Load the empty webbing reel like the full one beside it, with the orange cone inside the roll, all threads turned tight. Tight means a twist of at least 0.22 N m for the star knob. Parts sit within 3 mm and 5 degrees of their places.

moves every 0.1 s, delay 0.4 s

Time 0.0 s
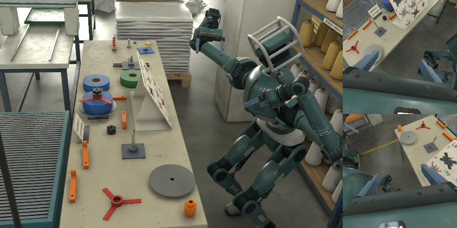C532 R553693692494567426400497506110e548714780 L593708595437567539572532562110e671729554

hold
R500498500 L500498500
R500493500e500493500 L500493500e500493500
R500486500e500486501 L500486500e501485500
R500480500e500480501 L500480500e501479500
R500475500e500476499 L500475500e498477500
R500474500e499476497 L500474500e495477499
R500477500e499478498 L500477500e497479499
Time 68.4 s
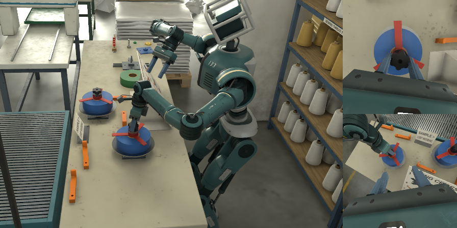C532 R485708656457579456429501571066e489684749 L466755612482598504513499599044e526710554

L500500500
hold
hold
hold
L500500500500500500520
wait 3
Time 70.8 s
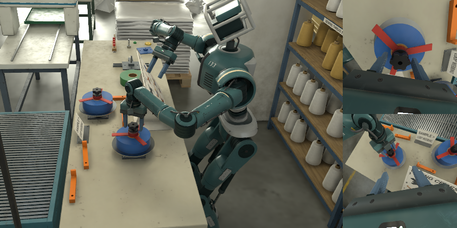C532 R485708656457579456429501571066e489684749 L467756612500600501405499530064e521712560

L500500500
hold
L500500500500500500500
hold
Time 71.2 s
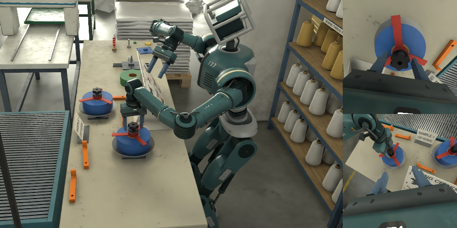C532 R485708656457579456429501571066e489684749 L467756612500600501405500469064e521713560

hold
L500500501500500500493
L499500501500500500472
L499500501
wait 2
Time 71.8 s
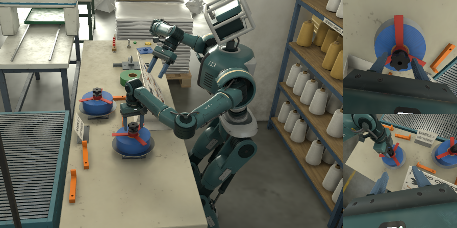C532 R485708656457579456429501571066e489684749 L467756612500600500407500462064e521713560

L500500500500504500500
L500500500500522500500
L500500500500541501490
L500500500500550501500e500495499
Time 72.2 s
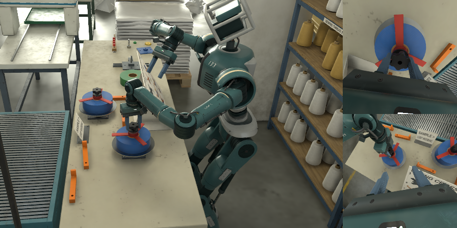C532 R485708656457579456429501571066e489684749 L466756612500600500407500462044e521713561

L500500500500552501500
L500500500500553502500
L500500500500553502500
L500500501500553502500
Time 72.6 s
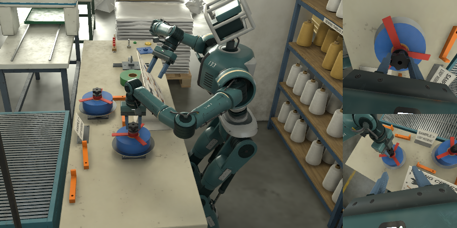C532 R485708656457579456429501571066e489684749 L467756612500600501400500501044e521713561

L500500501500553502500
L500500501501553503500
L500500501501553503500
L500500501501553502500
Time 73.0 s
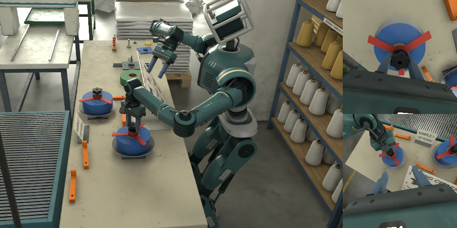C532 R485708656457579456429501571066e489684749 L467756612502600500430501571044e520711561

L500500501501553502500
L500500501502553502500
L500500501502553502500
L500500501502552502500
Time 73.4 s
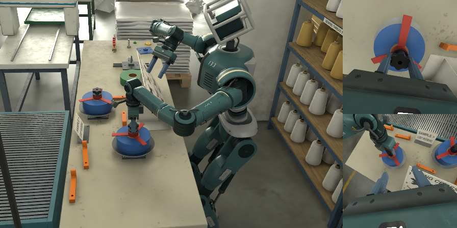C532 R485708656457579456429501571066e489684749 L467756612501600499500501600044e520710561

L500500501501552502500e502495497
L500500501501553501500
L500500501501553501500
L500500501501553501500
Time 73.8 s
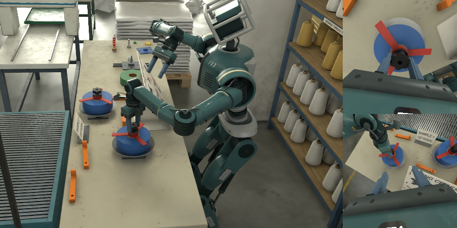C532 R485708656457579456429501571066e489684749 L467756612501600499570500571044e520709560

L500500501501553501500
L500500502501553502500
L500500502502552502500
L500500502502552501500
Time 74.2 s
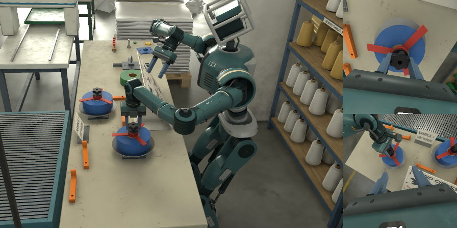C532 R485708656457579456429501571066e489684749 L466756612501600499600499502044e520708560

L500500501502553502500
L500500501502553502500
L500500501502553501500
L500500502502553501500
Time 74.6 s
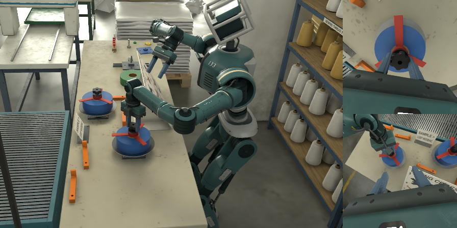C532 R485708655457579456429501571066e489684749 L466756612501600499573499431044e520707560

L500500502502550501500
L500500501502537501500
L500500501502523501517
L500500501502511501500
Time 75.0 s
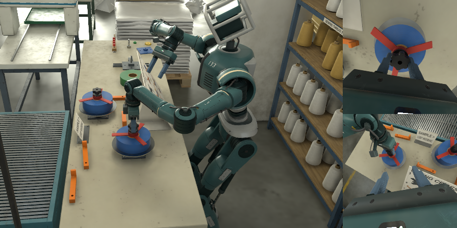C532 R485708656457579456429501571066e489684749 L466756612501600499503499400044e520707560

hold
hold
L500500500501496500500
L500500500500479500500
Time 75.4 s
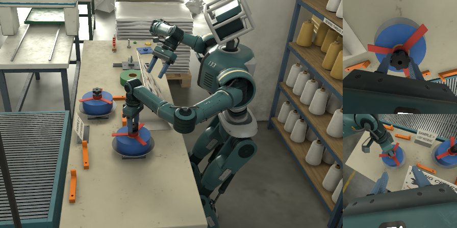C532 R485708656457579456429501571066e489684749 L466756612501600499458499409045e520707560

L500500500500459499500e500499500
L500500500501449499500
L500500500501448499500
L500501500500448499500
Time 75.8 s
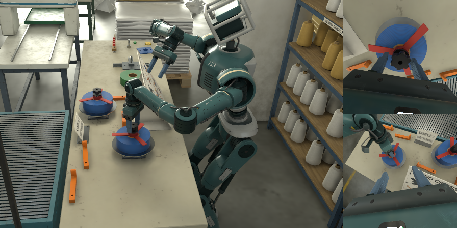C532 R485708656457579456429501571066e489684749 L466756612500600501461500408061e521707560

L500500500500448499500
L500500500500447499500
L500500500500447499500
L500500500500448499500
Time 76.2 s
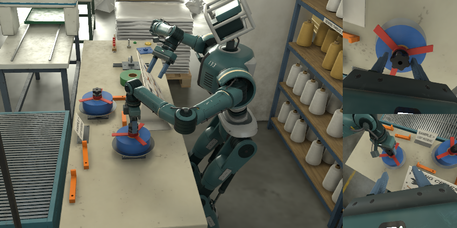C532 R485708656457579456429501571066e489684749 L467756612500600501532501405061e521707559

L500500500500448499500
L500500500500447499500e501499499
L500500500500447500500
L500500500500448500500
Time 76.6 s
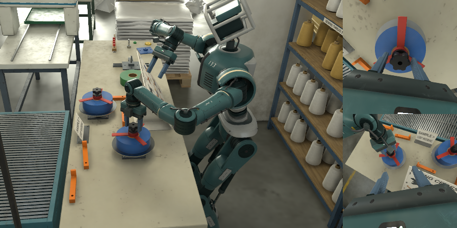C532 R485708656457579456429501571066e489684749 L466756612500600500589500455061e520708560

L500500500501448499500
L500500500501448499500
L500500500500447499500
L500500500500448499500
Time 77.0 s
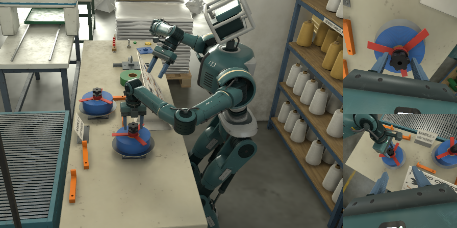C532 R485708656457579456429501571066e489684749 L466756612500600500595500530061e520708560

L500500500500448499500
L500500499500448499500
L500500500500447499500
L500500500500447499500
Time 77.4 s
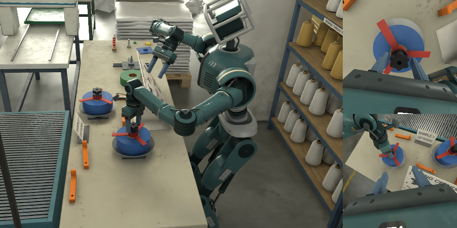C532 R485708656457579456429501571066e489684749 L466756612500600500547500588061e521709560

L500500500500448499500
L500500500500448500500
L500500500500448500500e501500499
L500500500501447499500
